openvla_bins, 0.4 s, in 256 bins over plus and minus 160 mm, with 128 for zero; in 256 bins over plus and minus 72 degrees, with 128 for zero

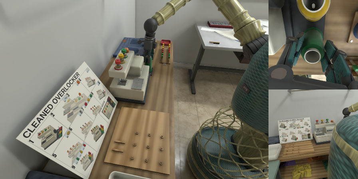R 105 -225 1044, 1 75 66, 46 -59 66, 48. Base. Camera 617, 0 -75 -66

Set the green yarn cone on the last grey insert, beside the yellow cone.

128 129 128 128 128 128 143 128 128 128
